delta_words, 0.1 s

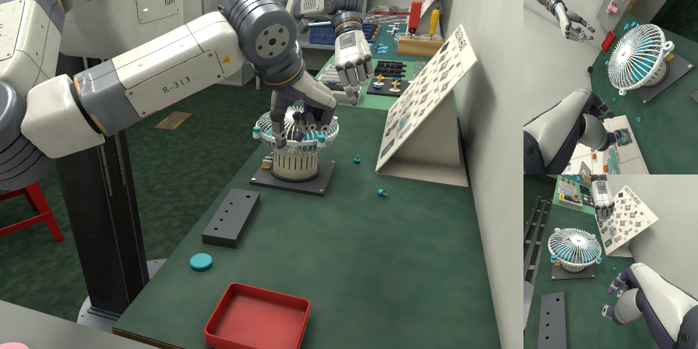R 47 275 630, -13 98 16, 80 0 60, 10, tips 15 29 124, 15 64 125, 7 43 74, -10 40 66, -21 39 60. L 209 310 935, 32 95 -8, 25 0 97, 14, tips 15 -26 125, 15 -67 126, 6 -44 74, -10 -40 66, -21 -39 60. Base. Camera 459, 0 48 88, 100 0 0

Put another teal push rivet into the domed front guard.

R left 20 up 6 near 31 tipnear 7 ccw 3 tipright 5 open 1t500500500i500500500m500500500r500501499l500500500 L right 6 down 12 near 43 tipnear 2 cw 8 tipright 6 close 1t500500499i500500499m500500500r500500499l500500500 B500500500
